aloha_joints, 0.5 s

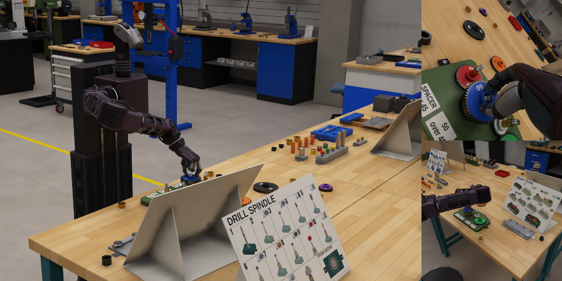R joints 96 32 -114 127 -139 63 -92, 437 -10 942, 0 0 -100, 92 40 0, 20, tips 13 20 104, 21 53 106, 5 54 105, -8 36 47, -19 35 42. Torso joints 688. Base. Camera 1754 -1464 1671, -62 73 -29, 76 65 2
[1.669, 0.563, -1.998, 2.209, -2.428, 1.100, -1.611, 0.25, 0.013, 0.020, 0.104, 0.021, 0.053, 0.106, 0.005, 0.054, 0.105, -0.008, 0.036, 0.047, -0.019, 0.035, 0.042, 0.688, 0.000, 0.000, 0.000]

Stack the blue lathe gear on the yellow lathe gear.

[1.637, 0.558, -2.007, 2.195, -2.466, 1.096, -1.602, 0.07, 0.015, 0.042, 0.097, 0.018, 0.039, 0.101, 0.005, 0.046, 0.102, -0.009, 0.035, 0.048, -0.018, 0.035, 0.042, 0.688, 0.000, 0.000, 0.000]
